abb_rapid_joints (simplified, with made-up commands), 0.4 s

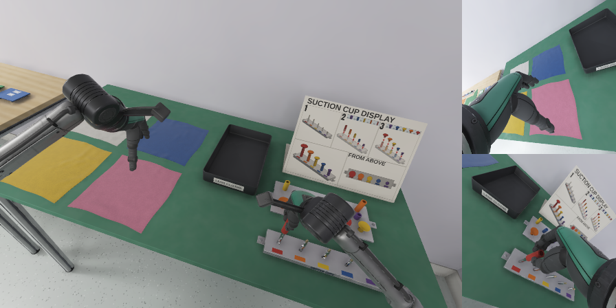R joints 46 42 -33 126 28 -108 60, 487 -197 132, 2 -1 -100, 95 -32 3, 9, tips 16 33 124, 24 56 125, 7 58 126, -10 43 56, -22 42 51. L joints 90 43 -64 90 59 -84 42, 623 192 228, 0 0 -100, -100 -1 0, 96, tips 15 12 123, 21 -106 124, 4 -106 125, -13 -107 122, -28 -104 102. Torso joints 242. Base. Camera 191 21 619, 74 -11 -67, -4 -99 11
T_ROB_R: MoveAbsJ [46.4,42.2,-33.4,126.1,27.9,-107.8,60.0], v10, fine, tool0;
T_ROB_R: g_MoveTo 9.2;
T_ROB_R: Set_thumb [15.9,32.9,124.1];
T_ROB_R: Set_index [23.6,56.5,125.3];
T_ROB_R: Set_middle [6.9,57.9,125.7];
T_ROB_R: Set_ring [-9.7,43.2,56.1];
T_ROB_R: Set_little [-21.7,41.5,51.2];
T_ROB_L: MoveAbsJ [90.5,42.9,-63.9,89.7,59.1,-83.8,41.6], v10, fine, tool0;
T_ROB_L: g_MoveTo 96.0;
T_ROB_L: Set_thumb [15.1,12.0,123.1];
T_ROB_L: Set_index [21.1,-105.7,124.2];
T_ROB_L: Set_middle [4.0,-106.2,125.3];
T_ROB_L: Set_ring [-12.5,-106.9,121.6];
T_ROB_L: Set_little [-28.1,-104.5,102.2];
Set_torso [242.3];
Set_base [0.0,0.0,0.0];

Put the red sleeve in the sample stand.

T_ROB_R: MoveAbsJ [45.3,42.4,-34.2,126.0,26.8,-106.7,60.2], v30, fine, tool0;
T_ROB_R: g_MoveTo 0.0;
T_ROB_R: Set_thumb [16.5,47.5,119.9];
T_ROB_R: Set_index [22.7,49.2,123.6];
T_ROB_R: Set_middle [6.0,49.0,121.7];
T_ROB_R: Set_ring [-9.8,43.5,55.9];
T_ROB_R: Set_little [-21.1,40.8,51.4];
